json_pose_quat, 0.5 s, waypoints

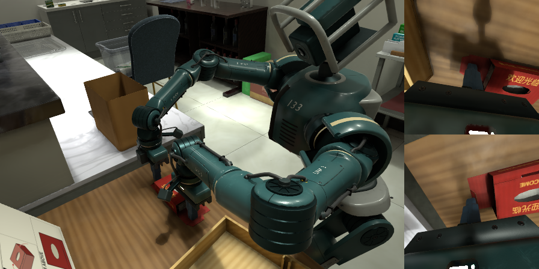R 515 36 21, 0 -1 -100, -57 82 -1, 0. L 402 192 13, 2 2 -100, 59 -81 0, 0. Base. Camera 354 718 600, 1 -84 -54, -100 2 -6
{"right": {"position": [0.515, 0.036, 0.021], "rotation": [0.001, 0.301, -0.954, 0.007], "gripper": 0.000}, "left": {"position": [0.402, 0.192, 0.013], "rotation": [0.004, -0.951, -0.307, -0.011], "gripper": 0.000}, "base": [0.000, 0.000, 0.000]}

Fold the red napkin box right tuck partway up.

{"right": {"position": [0.507, 0.047, 0.029], "rotation": [0.002, 0.300, -0.954, 0.007]}, "left": {"position": [0.401, 0.192, 0.008], "rotation": [0.005, -0.951, -0.308, -0.010]}}
